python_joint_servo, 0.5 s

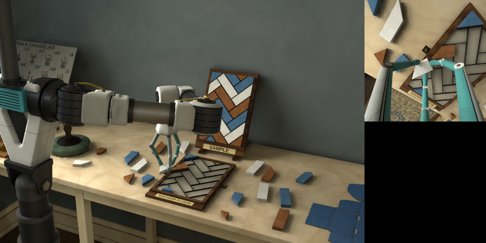R joints 79 66 -88 108 -98 82 -58, 449 -281 57, 1 0 -100, 18 -98 0, 34, tips 0 -23 199, 16 11 198, -24 13 199. Torso joints 391. Base. Camera -964 -1071 916, 82 42 -38, 46 -89 0
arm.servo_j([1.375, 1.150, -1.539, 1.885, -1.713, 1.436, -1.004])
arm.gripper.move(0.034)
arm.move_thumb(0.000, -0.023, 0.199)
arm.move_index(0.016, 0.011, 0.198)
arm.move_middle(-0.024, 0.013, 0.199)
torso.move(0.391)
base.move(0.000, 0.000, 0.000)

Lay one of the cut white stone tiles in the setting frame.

arm.servo_j([1.326, 1.275, -1.531, 1.948, -1.725, 1.409, -0.659])
arm.gripper.move(0.019)
arm.move_thumb(0.000, -0.009, 0.195)
arm.move_index(0.005, 0.005, 0.195)
arm.move_middle(-0.006, 0.000, 0.193)
